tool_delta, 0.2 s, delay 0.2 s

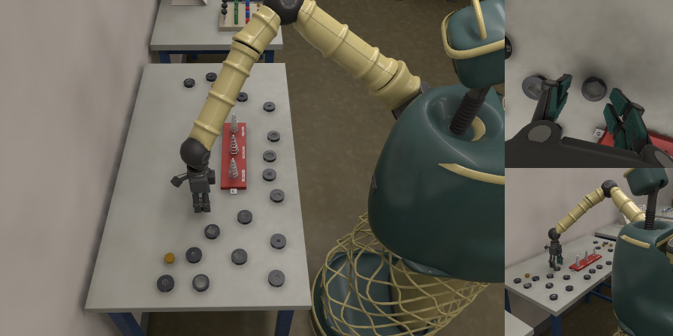R -158 1102 777, 0 100 -1, -8 1 100, 66. Base. Camera 1153, 0 77 64, 100 -1 0

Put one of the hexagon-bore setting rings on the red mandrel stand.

R503511532500500500499 B500500500
